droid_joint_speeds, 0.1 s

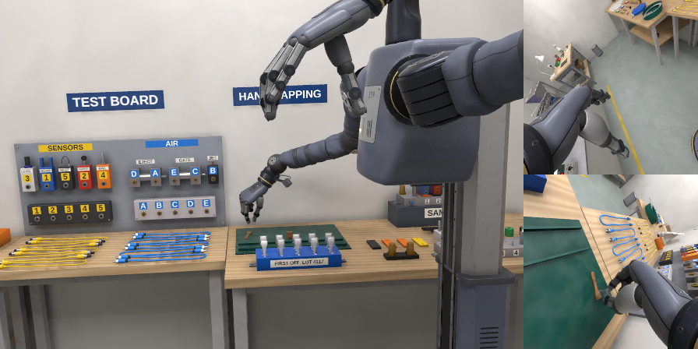R joints -25 61 20 66 98 -46 -80, 365 -682 61, 8 -27 -96, 89 44 -5, 0, tips 15 35 124, 16 58 126, 6 44 67, -10 40 59, -21 40 53. L joints 68 122 -29 139 112 -74 29, 292 365 485, 0 0 -100, -100 0 0, 96, tips 15 12 123, 21 -106 124, 4 -106 125, -13 -107 122, -28 -104 102. Torso joints 806. Base. Camera 390 985 505, -4 -99 -17, -100 5 -4

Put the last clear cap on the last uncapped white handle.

[-0.63, 0.00, 0.30, 0.82, -0.14, 0.02, 0.05, 1.00, 0.000, 0.000, 0.000, 0.000, 0.000, 0.000, 0.000, 0.000, 0.000, 0.000, 0.000, 0.000, 0.000, 0.000, 0.000, 0.01, 0.01, -0.02, 0.01, -0.01, 0.01, 0.00, 0.00, 0.000, 0.000, 0.000, 0.000, 0.000, 0.000, 0.000, 0.000, 0.000, 0.000, 0.000, 0.000, 0.000, 0.000, 0.000, 0.005, 0.000, 0.000, 0.00]
